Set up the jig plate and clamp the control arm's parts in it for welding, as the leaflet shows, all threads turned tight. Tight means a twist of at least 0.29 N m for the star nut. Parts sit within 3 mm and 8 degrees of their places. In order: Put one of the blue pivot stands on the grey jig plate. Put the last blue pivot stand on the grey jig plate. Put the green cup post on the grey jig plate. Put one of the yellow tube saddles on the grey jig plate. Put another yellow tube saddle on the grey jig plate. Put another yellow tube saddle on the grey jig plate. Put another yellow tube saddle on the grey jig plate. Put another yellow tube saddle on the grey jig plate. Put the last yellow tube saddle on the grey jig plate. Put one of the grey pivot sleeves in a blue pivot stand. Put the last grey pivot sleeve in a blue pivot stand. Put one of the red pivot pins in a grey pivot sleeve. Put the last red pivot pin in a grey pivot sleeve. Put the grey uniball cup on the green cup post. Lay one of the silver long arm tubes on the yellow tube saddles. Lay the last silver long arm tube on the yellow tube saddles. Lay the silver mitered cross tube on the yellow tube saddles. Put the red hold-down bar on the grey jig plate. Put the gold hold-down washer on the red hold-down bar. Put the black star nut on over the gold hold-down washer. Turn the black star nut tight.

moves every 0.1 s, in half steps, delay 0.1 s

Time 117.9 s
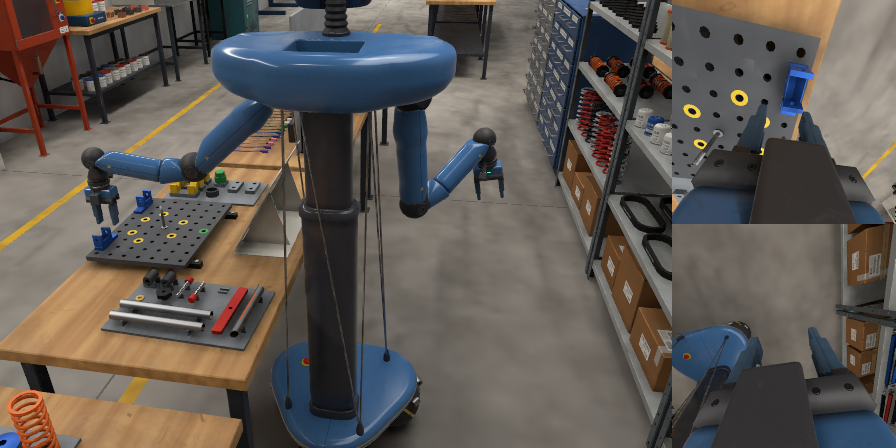C529 R637723703522597512596480479067e563709665 L307729685499600499402499521047e386682685

L551480558502500501500
L542484546
L528488531
L515494518
hold
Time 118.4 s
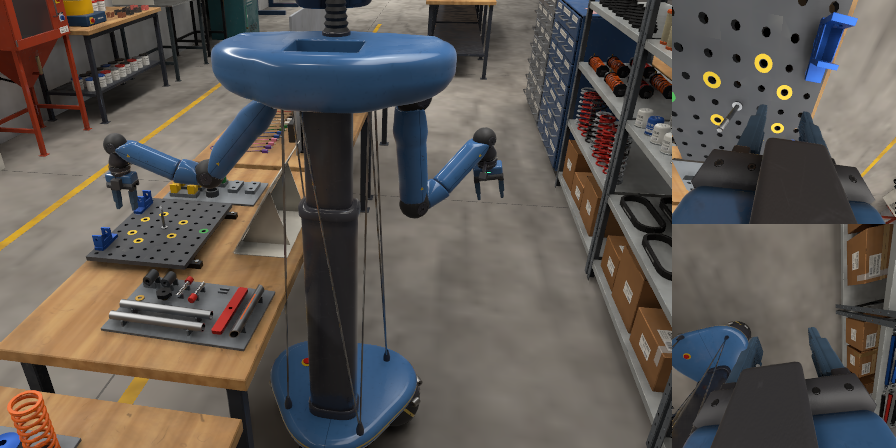C529 R637723703522597511596480479067e563709665 L319723699498600500402498521047e396690690

L502500501
hold
hold
hold
B500499502
B500497507
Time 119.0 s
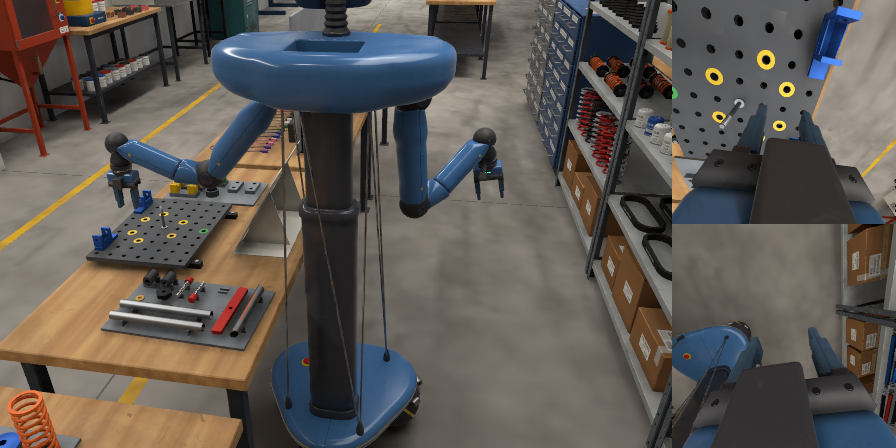C529 R637723703522597512596480479067e563709665 L320723700499600500402499521047e396690691

B501495512
B502493517
B502491522
B502488527
B502486532
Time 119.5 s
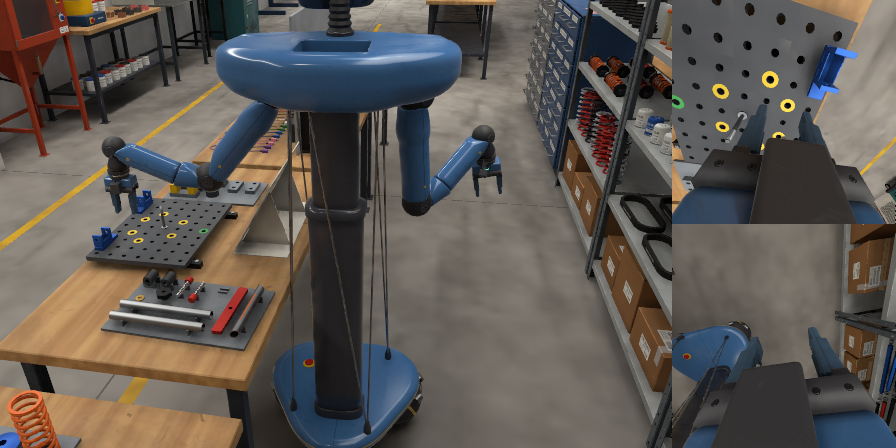C529 R637723711522597513597480485067e566709668 L321723688499600500401499514047e397690685

B502485536
B503484541
B504481545
B504479550
B504478553
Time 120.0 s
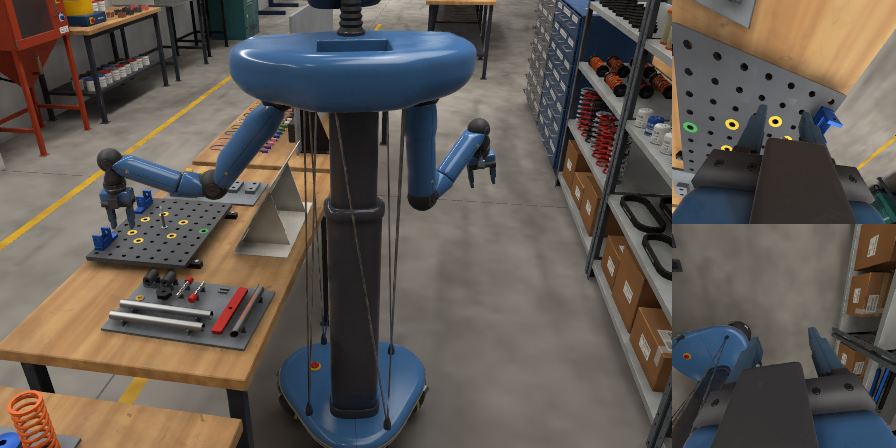C529 R636723732519597516598480500067e572709678 L327724660499600500400499499047e403690670

B505477557
B505475561
B506473565
B506472568
B506471571
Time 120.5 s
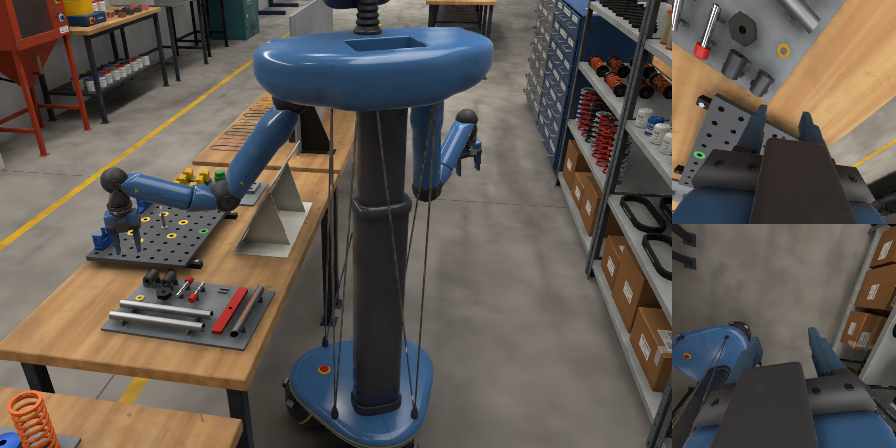C529 R628723762515597520595480523067e578709694 L344723621499600499403499476047e415690648

B506470573
B507468575
B507468578
B507467580
B508467582
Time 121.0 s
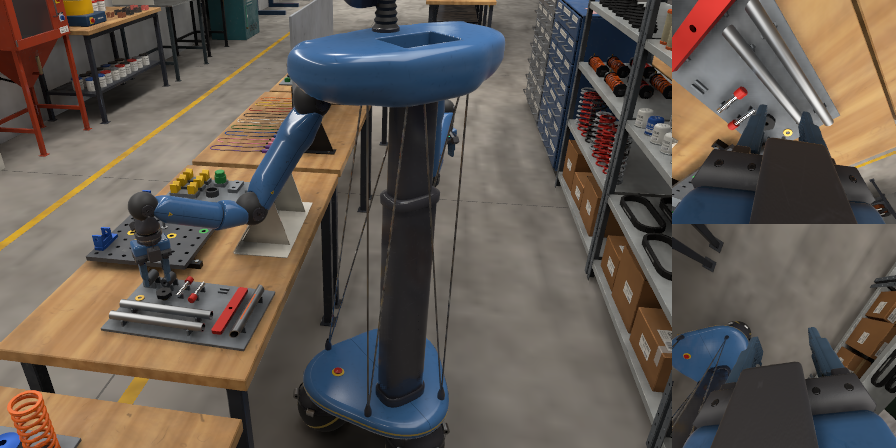C529 R609723795509597524585480549067e581709716 L378723579499600499414499449047e437690625

B508466582
L499500502 B508465584
B508465585
B508465585
B508465585
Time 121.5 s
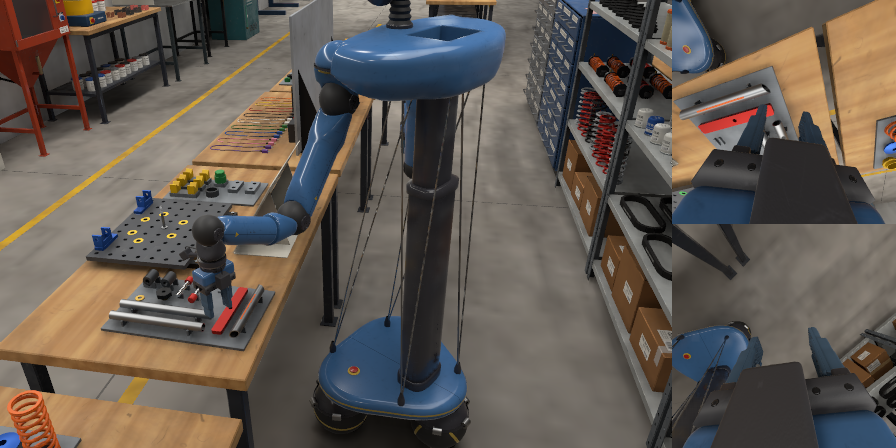C529 R578723825501597525565480574067e576709740 L427723546499600499435499424047e469690609

B508465585
B508465585
B508466584
B508466583
B507467581
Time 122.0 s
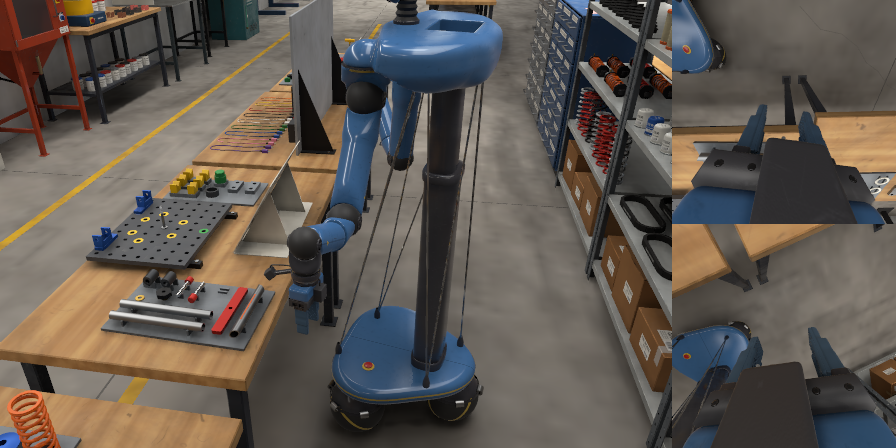C529 R538723843493597524538481591067e564709762 L485723530500600499463499407047e504690603

B507467580
B507468578
B507469576
B507470573
B506471570
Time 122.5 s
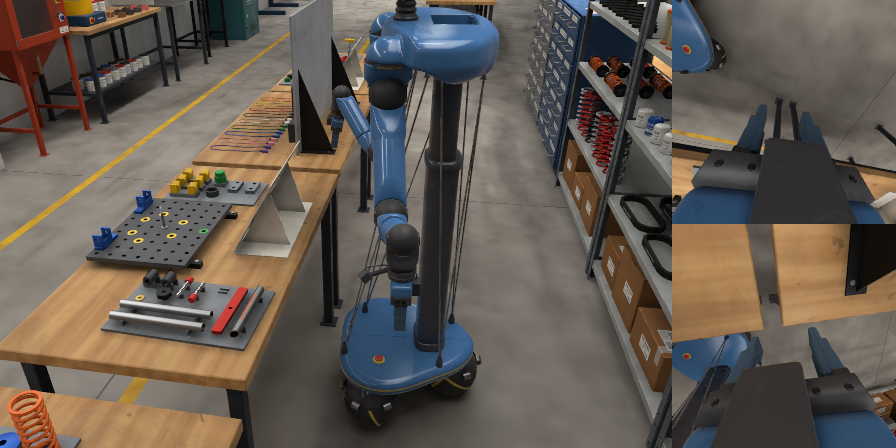C529 R498723847486597521509481598067e546709778 L541723533500600499492499400047e537690608

B506472567
B506473564
B505475562
B504477558
B504478553
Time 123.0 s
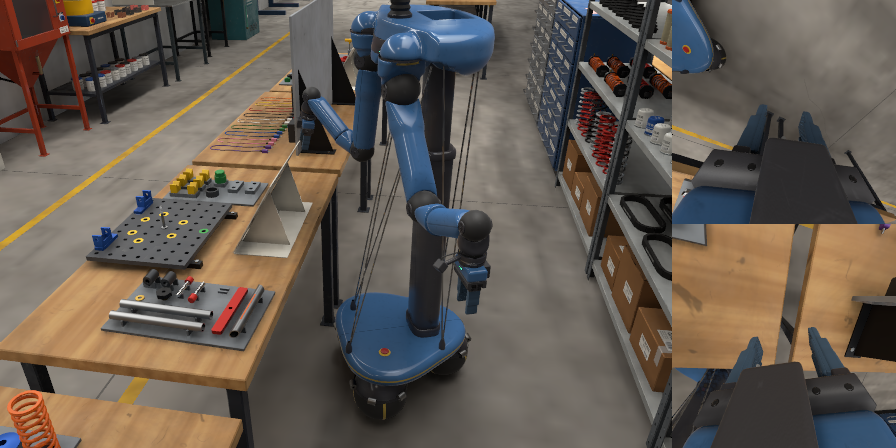C529 R465723841481597516484481597067e529709786 L585723548500600499517498401047e563690620

B504479549
B504481545
B503483541
B503485536
B502487532
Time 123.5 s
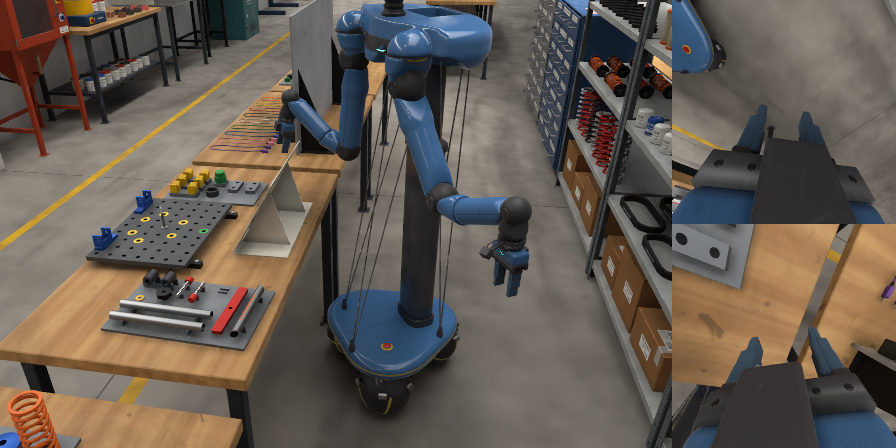C529 R443723833479597513468481593067e515709790 L612723564501600499534498406047e579690633

B502489527
B501491522
B501493517
B501495512
B501497507
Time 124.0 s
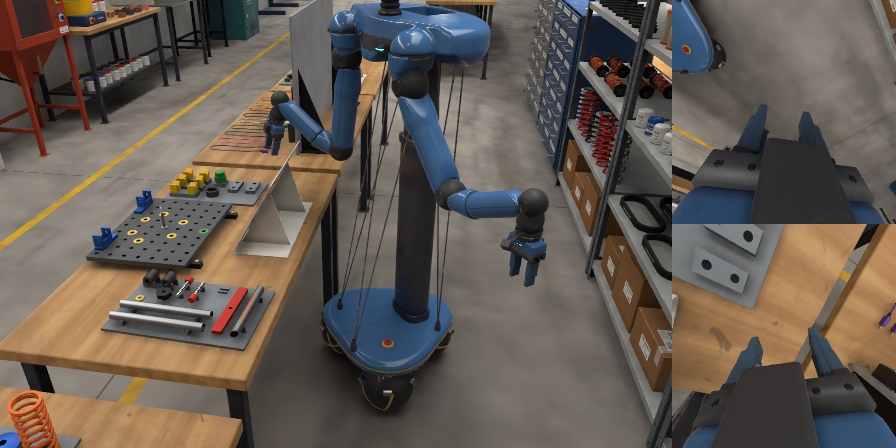C529 R433723827477597511460480589067e508709790 L625723574501600499542499409047e587690641

hold
B500500501
B500499502
B500498504
B500498505
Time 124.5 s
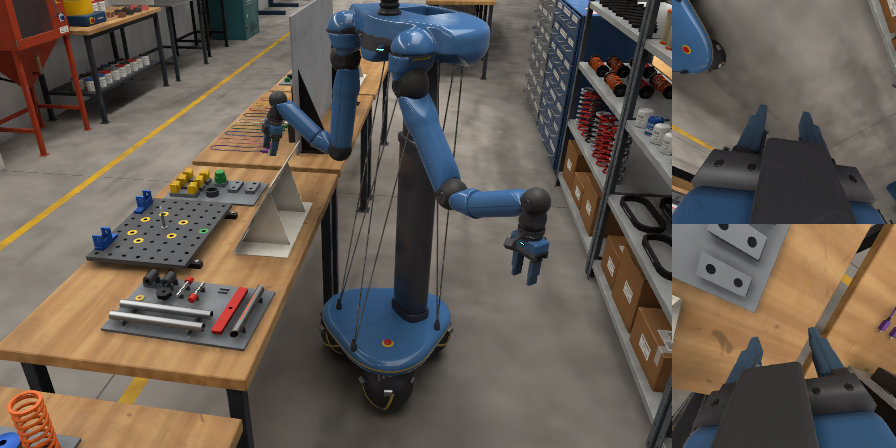C529 R432723825477597511459480589067e506709790 L627724576501600499543499410047e588690642

B501497507
B501496508
B501496509
B500496511
B500495512
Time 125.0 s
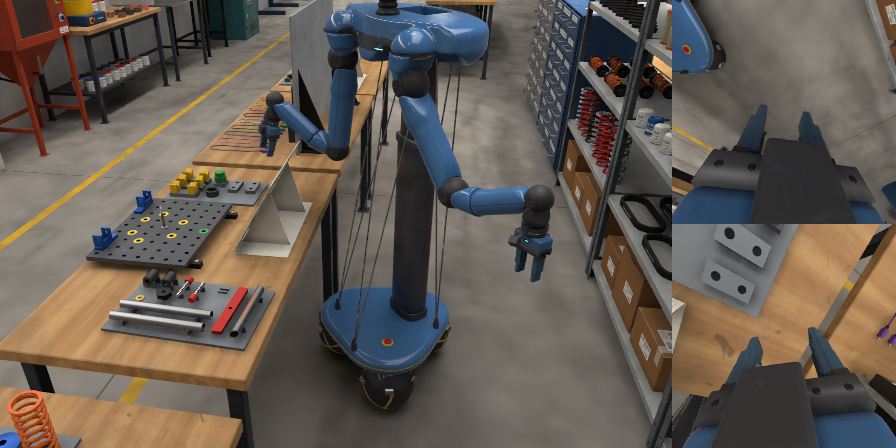C529 R428723823477597510456480588067e504709790 L631723580501600499546499411047e590690644

B501494513
B501494514
B501494515
B501494516
B502493516
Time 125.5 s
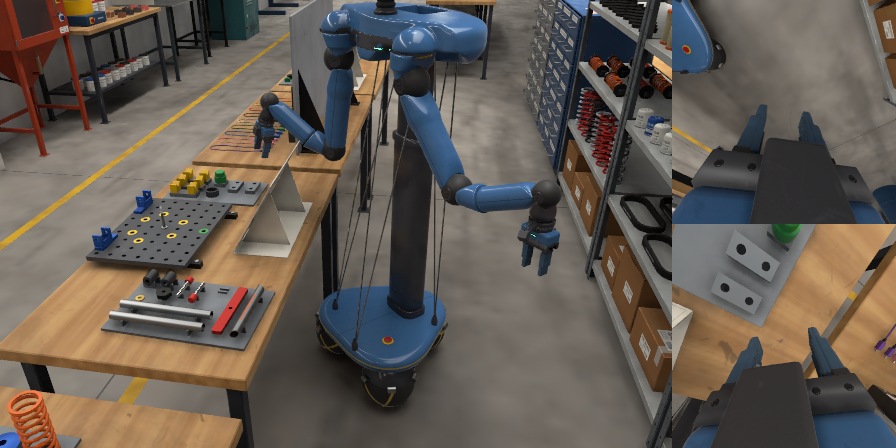C529 R422723819476597509451480585067e500709790 L638723587501600499551499414047e593690649

B501493516
B501493517
B501493518
B501493518
B501493517
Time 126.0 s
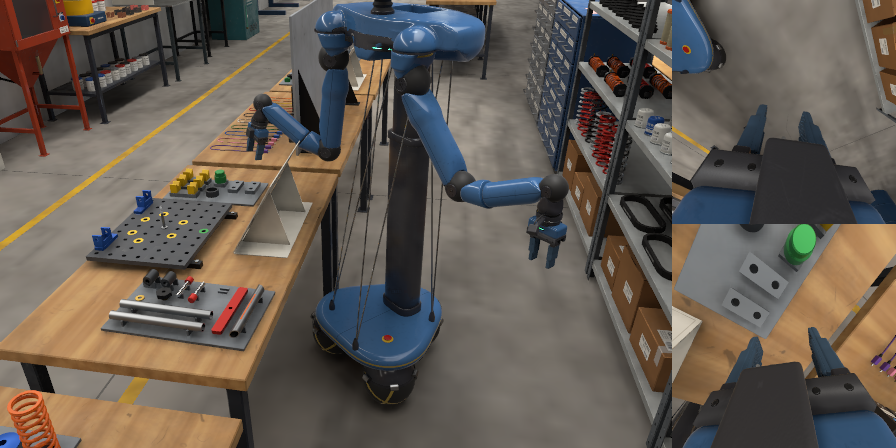C529 R416723814476597507446480582067e495709790 L646723596501600499556499417047e597690655

B501493517
B501493517
B501493517
B501493516
B501493515
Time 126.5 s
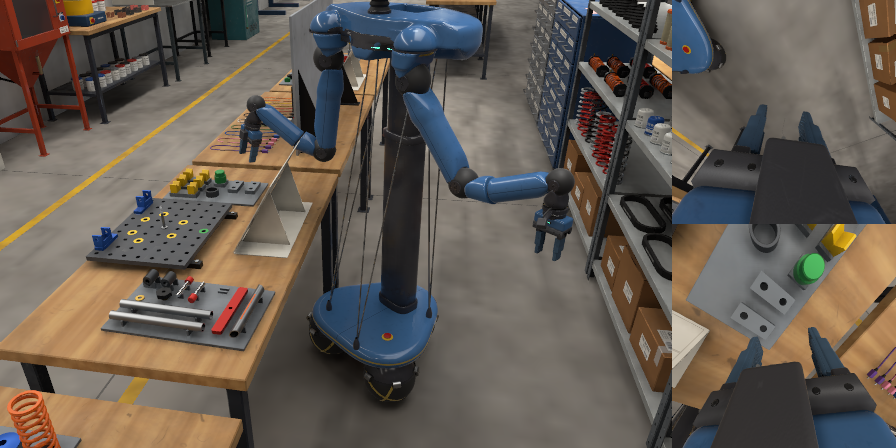C529 R409723808475597506440480578067e490709789 L654723605501600499562499421047e601690661

B501494514
B501495513
B501495512
B501495511
B501496510
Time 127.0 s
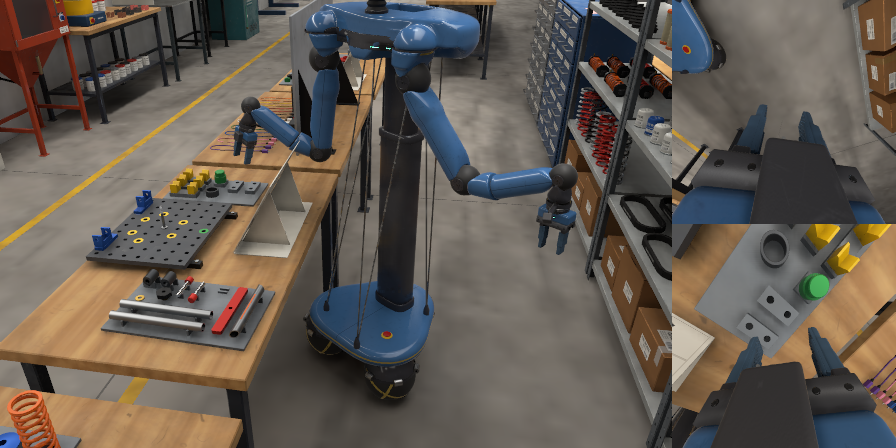C529 R405723803475597504437480575067e486709788 L659723613501600499566499424047e604690666

B501497509
B500497508
B500497506
B500498504
B501499503
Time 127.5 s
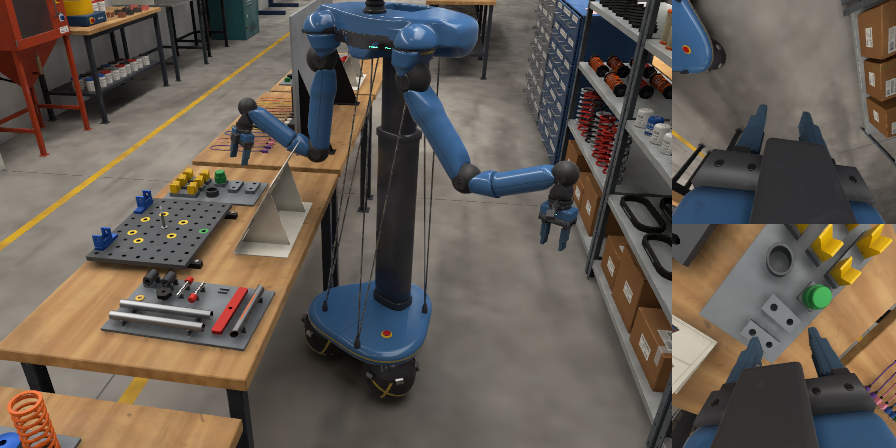C529 R402723800475597504434480573067e484709788 L662723618501600499568499426047e605690670

hold
hold
hold
hold
hold
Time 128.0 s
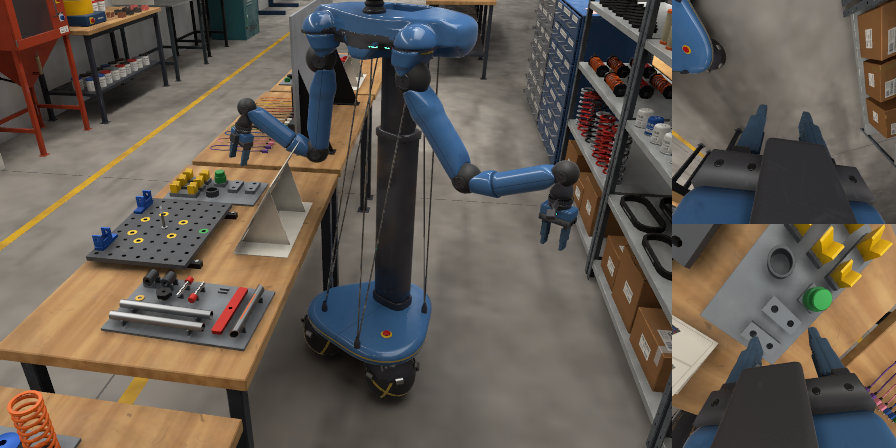C529 R402723799475597504434480573067e483709787 L662723618501600499568499427047e605690670

hold
hold
hold
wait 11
R497500501
R483502509498504499500
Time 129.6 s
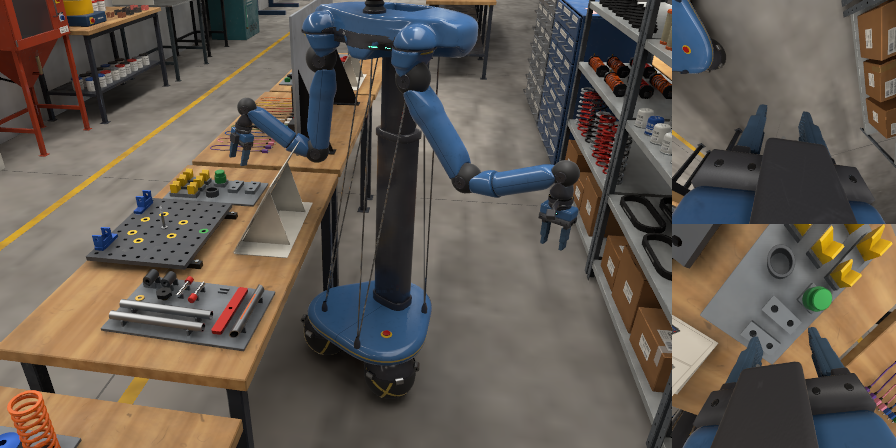C529 R402723799475597503434480573067e483709787 L662723618501600499568499427047e605690670

R463506520498508496500
R437512532498512492500
R418516540495516488500
R421518539495516485500
R436520534498514485500
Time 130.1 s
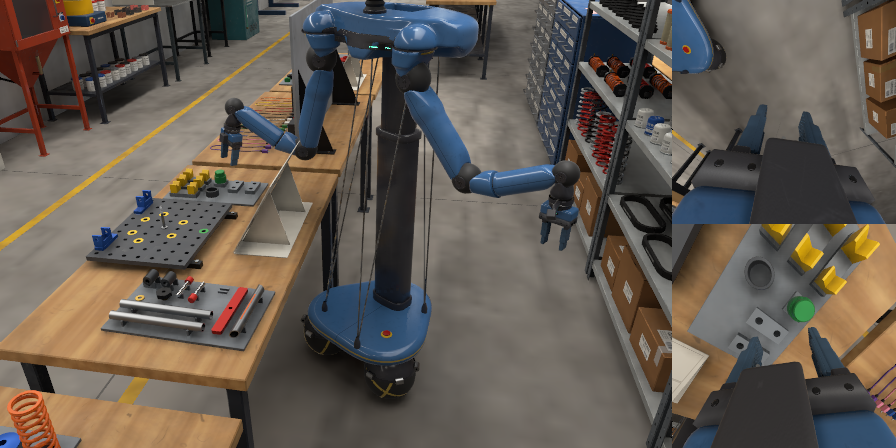C529 R389726805481598503440486579067e469706791 L662723618501600499568499427047e605690670

R462528522499510483500
R484534511497506482500
R495530504496502486500
R500520500498500492500
R501510498
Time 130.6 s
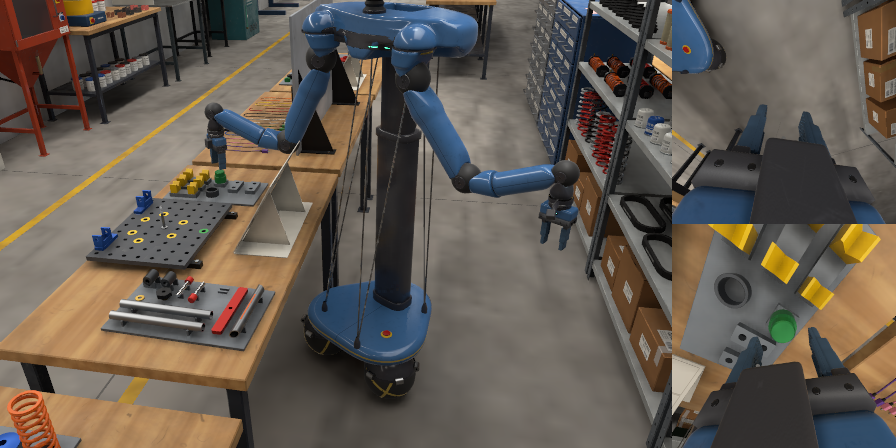C529 R379734811497600501445498584067e454701794 L662723618501600499568499427047e605690670

hold
hold
R502500501
hold
hold
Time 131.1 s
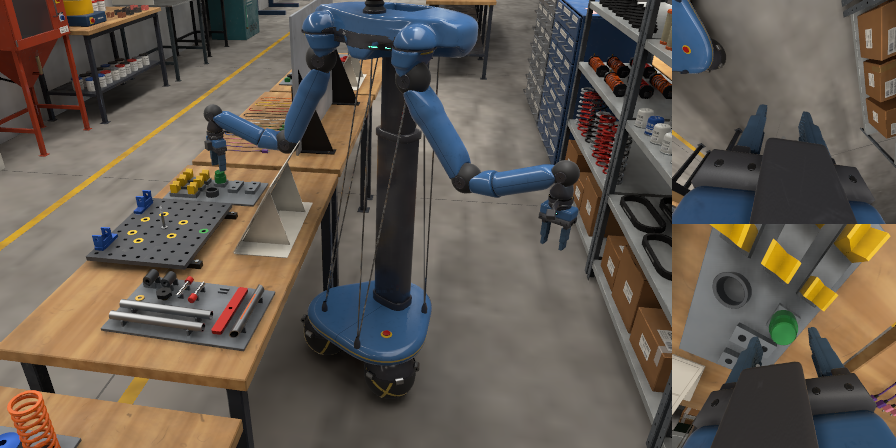C529 R379735811499600500445499583067e454701794 L662723618501600499568499427047e605690670

hold
R500516500
R500536500
R500550500499500497500
R500554500
R500542500
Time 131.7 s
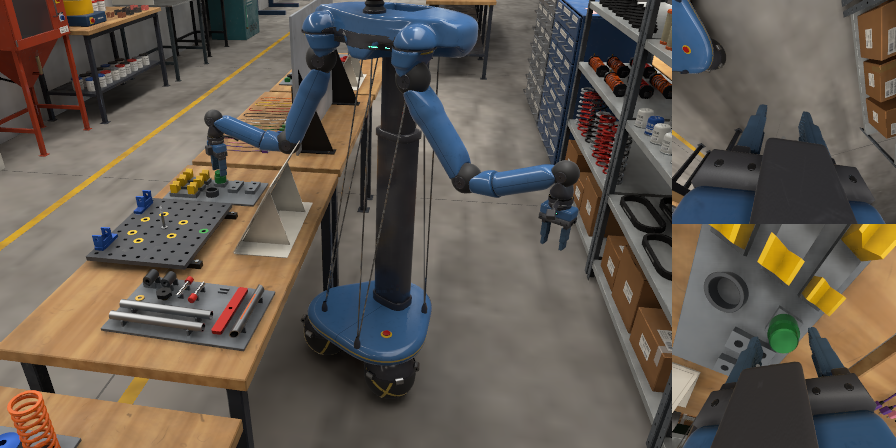C529 R379742811500600500445500583067e455702794 L662723618501600499568499427047e605690670

R502524501
R502510501
hold
hold
R500500500500500500472
